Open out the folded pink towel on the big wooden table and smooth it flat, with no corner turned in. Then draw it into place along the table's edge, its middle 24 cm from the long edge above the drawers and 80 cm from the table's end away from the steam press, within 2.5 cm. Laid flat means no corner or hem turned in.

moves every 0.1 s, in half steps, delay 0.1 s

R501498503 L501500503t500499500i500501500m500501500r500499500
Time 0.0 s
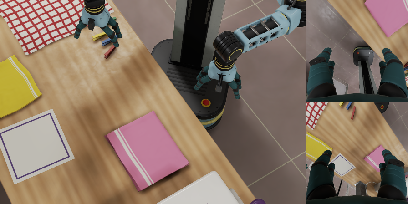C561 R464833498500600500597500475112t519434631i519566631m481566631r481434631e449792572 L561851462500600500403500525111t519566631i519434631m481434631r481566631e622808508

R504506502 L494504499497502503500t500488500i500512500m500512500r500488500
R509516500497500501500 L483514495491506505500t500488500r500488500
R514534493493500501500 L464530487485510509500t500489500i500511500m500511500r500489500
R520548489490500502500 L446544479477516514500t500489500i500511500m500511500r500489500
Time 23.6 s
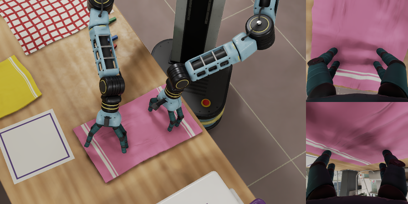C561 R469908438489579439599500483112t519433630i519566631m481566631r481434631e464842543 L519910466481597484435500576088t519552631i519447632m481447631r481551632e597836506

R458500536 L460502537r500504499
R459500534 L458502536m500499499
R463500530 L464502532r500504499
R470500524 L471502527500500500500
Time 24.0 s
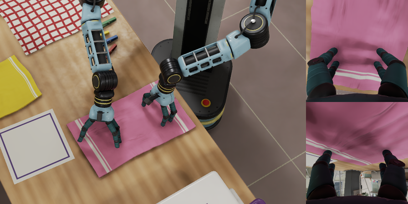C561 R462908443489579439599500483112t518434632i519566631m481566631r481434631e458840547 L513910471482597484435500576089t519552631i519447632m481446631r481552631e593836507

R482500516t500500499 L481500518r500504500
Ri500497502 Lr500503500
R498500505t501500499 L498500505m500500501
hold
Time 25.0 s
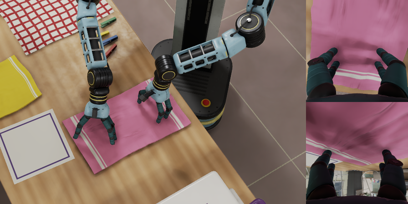C561 R459908445490579439599500483112t519434631i519566632m481566631r481434631e454839550 L510910474482597484435500576089t519553631i519447632m481447631r481554631e590836508

R500454524i500498500 L517454501t500506500i500494500m500494500r500507500
R498436545t499500500i500501499 L532436501r500503500
R496424564i500502499 L545422502t500506500i500494500m500494500r500504500
R495414576 L554416502t500504500i500495500
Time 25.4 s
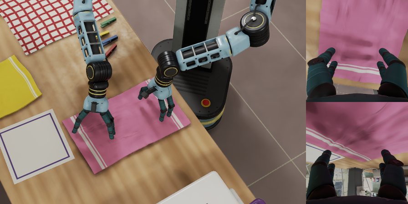C561 R458901449489579439598500483112t519433631i519564632m481566631r481434631e450836553 L512903474482597484435500576101t519559631i519441631m481441631r481560631e593833507

R494412583 L558414501t500505500i500494500m500494500r500505500e561446490
R494410585 L559412500t500504500i500495500r500504500
R494414583 L556414501t500503500m500497500r500503500
R495424572 L550426500
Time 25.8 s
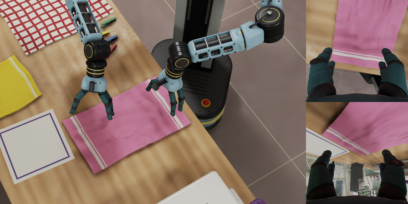C561 R457888461489578439598500483112t518434631i519566631m481566631r481434631e441829565 L521890474481597484435500576111t519565631i519434631m481435631r481565631e603824505

R496440559 L541440501
R498460539 L528462501
hold
hold
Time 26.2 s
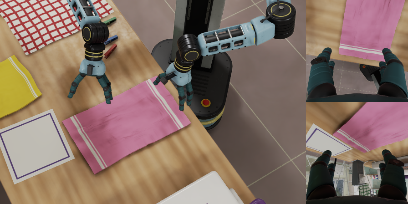C561 R456879470489579439599500483112t518434631i519566631m481566631r481434631e436826574 L527881474481597484435500576111t519566631i519434631m481434631r481566631e610819505

hold
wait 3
L504498502
L505498502
hold
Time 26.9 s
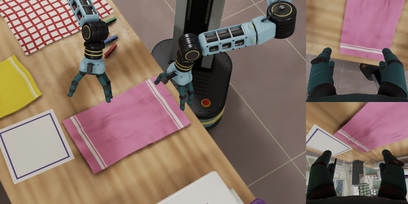C561 R456879470490579439599500483112t518434631i519566631m481566631r481434631e435826575 L527880474482597484435500576111t519566631i519434631m481434631r481566631e610819505

hold
hold
hold
hold
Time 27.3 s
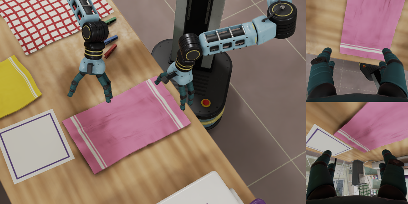C561 R456879470490579439599500483112t518434631i519566631m481566631r481434631e435826575 L527880474482597484435500576111t519566631i519434631m481434631r481566631e611819505

hold
hold
hold
hold
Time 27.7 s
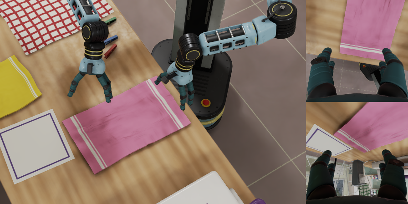C561 R456879470490579439599500483112t518434631i519566631m481566631r481434631e435826575 L527880474482597484435500576111t519566631i519434631m481434631r481566631e611819505

done
